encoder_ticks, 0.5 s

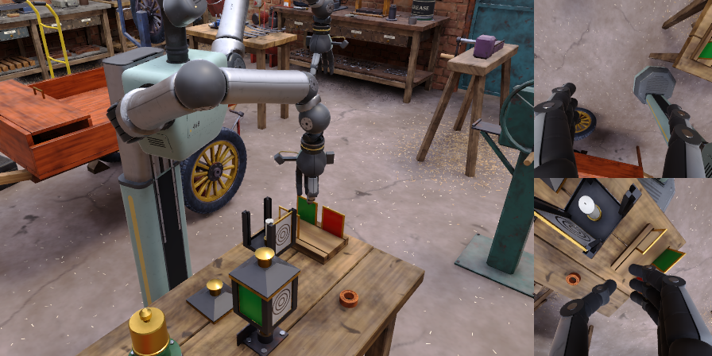R joints 121 24 -114 104 -67 29 50, 501 -76 231, -5 10 -99, -50 86 11, 18, tips 0 -19 145, 23 17 147, 0 17 146, -23 17 147. L joints 16 142 -5 121 -73 50 -152, 330 452 396, 0 0 -100, 0 -100 0, 126, tips 0 76 145, 23 -74 147, 0 -74 147, -23 -74 147. Torso joints 723. Base. Camera 848 -1053 870, -38 78 -50, 90 43 -1
3424,2317,750,3230,1283,2374,2619,18,0,-19,145,23,17,147,0,17,146,-23,17,147,2234,3663,1991,3419,1217,2618,320,126,0,76,145,23,-74,147,0,-74,147,-23,-74,147,723,0,0,2048

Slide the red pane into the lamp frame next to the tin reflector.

3351,2200,785,3123,1289,2325,2893,18,0,-18,145,23,17,147,0,18,146,-23,17,146,2234,3662,1991,3421,1218,2617,322,126,0,76,145,23,-74,147,0,-74,147,-23,-74,147,724,0,0,2048
